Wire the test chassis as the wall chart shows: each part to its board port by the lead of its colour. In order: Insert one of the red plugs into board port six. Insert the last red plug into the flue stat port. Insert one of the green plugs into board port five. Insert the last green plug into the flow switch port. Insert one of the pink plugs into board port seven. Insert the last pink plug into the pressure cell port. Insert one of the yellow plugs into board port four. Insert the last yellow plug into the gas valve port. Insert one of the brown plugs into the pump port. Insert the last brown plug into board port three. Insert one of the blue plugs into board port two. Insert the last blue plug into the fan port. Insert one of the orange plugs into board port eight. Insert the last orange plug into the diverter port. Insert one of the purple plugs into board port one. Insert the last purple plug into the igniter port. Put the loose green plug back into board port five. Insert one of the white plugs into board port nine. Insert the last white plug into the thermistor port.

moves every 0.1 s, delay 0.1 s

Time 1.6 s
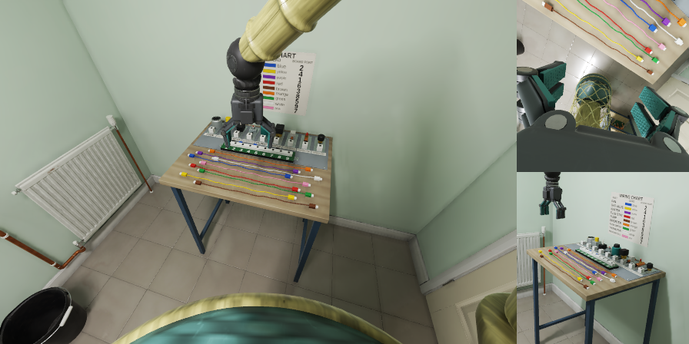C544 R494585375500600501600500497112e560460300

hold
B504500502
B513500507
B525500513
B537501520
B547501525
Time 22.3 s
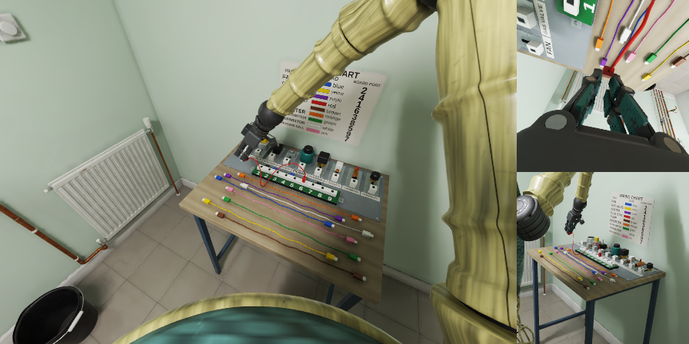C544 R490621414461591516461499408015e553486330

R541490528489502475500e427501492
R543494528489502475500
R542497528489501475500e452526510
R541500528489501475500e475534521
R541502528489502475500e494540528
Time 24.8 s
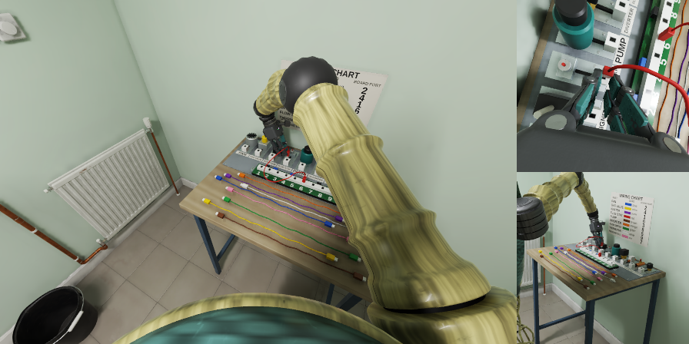C544 R531647444542588478454499411015e526537354

R500509500
R499507499501500500500
R500506500
R500505499
R500504499
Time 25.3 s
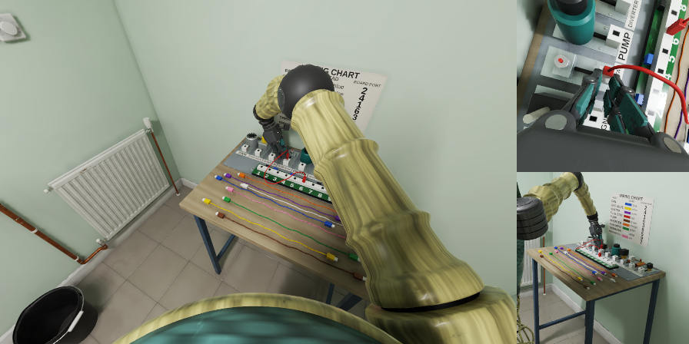C544 R531651444543588478454500411015e526540354

hold
hold
hold
R501505500
R501508500
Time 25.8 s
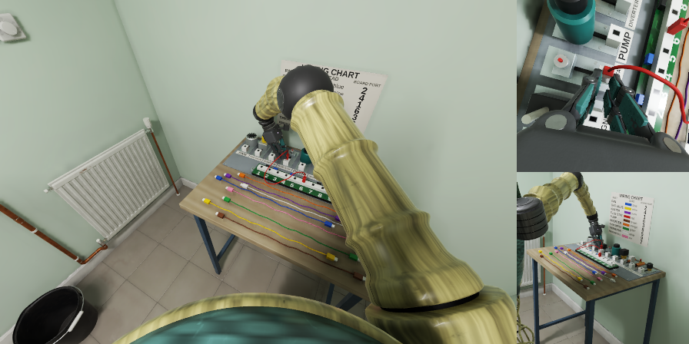C544 R531651444543588478454501411015e525540354

R500510499
R500512499
R500513499
hold
R501507499
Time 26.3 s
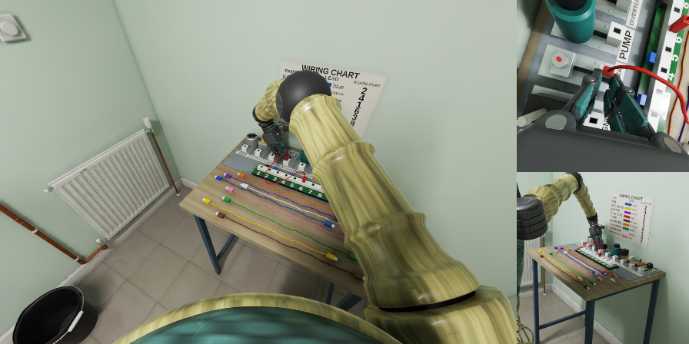C544 R531653444544587478454501411015e525542355

R501505499
R501502499
R501500499
R500499499
hold
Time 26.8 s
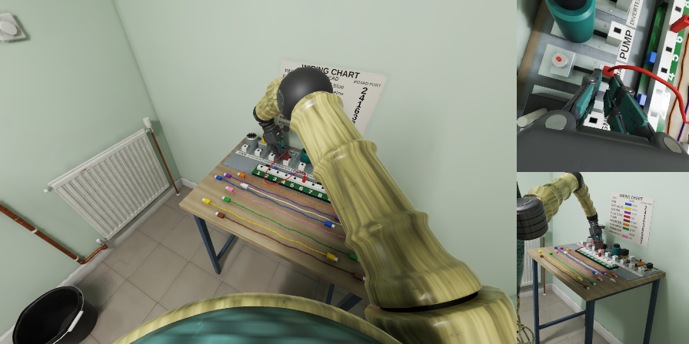C544 R531652444542588479454500411015e525540354

hold
R500499500499500500511
hold
hold
R500500499
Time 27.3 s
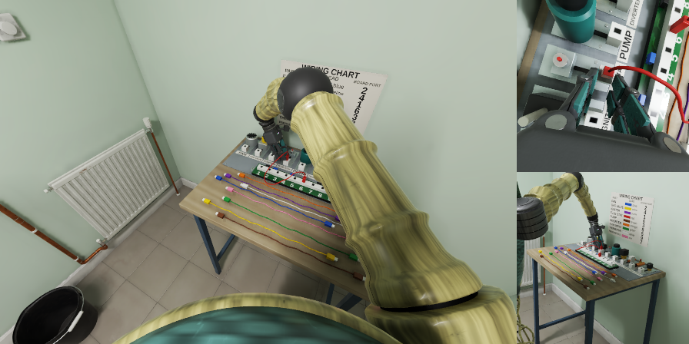C544 R531652444542588478454500411026e525541354

R498496500
R495489502
R491480505
R486471507e498493497
R482465508501500501500e499490498
